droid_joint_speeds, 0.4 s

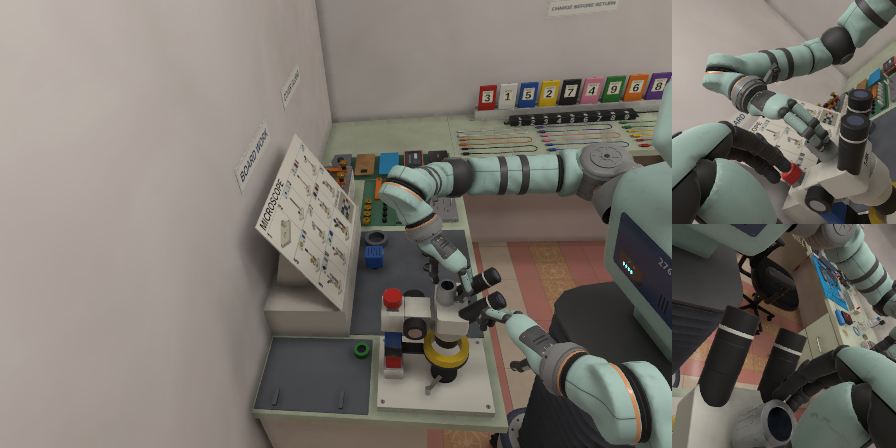R joints 90 35 -43 82 157 -124 -15, 459 -19 1093, 5 -1 -100, -64 77 -4, 40, tips 13 13 104, 18 65 106, 4 66 105. L joints 51 79 -16 129 122 -55 8, 420 135 1124, 20 -43 -88, -36 81 -47, 54, tips 12 -6 105, 17 -73 105, 3 -73 105. Torso joints 222. Base. Camera 623 505 1681, 3 -79 -62, -99 5 -12

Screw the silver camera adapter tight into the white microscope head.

[-0.01, 0.00, 0.00, 0.01, -0.03, 0.02, 0.01, 0.61, 0.000, 0.013, 0.000, 0.000, -0.015, -0.003, 0.000, -0.010, 0.000, 0.00, 0.00, 0.00, 0.00, 0.00, 0.00, 0.00, 0.33, 0.000, 0.000, 0.000, 0.000, 0.000, 0.000, 0.000, 0.000, 0.000, 0.000, 0.000, 0.000, 0.000]
